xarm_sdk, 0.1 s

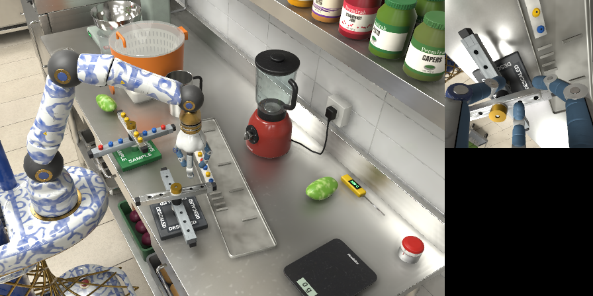R 453 -200 162, -1 -1 -100, 46 -89 0, 44, tips 0 -30 146, 26 15 146, -25 15 146. Base. Camera 27 -1113 1107, 38 65 -65, 87 -49 2
arm.set_servo_cartesian([453.3, -200.4, 161.5, 179.8, 0.6, 27.1])
arm.set_gripper_position(261)
arm.move_thumb(0.0, -29.7, 146.3)
arm.move_index(26.2, 15.1, 146.1)
arm.move_middle(-25.5, 14.8, 146.5)
base.move(0.0, 0.0, 0.0)

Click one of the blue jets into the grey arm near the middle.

arm.set_servo_cartesian([497.7, -178.8, 122.6, 179.9, 0.3, 36.0])
arm.set_gripper_position(264)
arm.move_thumb(0.0, -29.3, 146.4)
arm.move_index(26.9, 15.4, 146.1)
arm.move_middle(-25.8, 15.1, 146.6)
base.move(0.0, -0.1, 0.0)
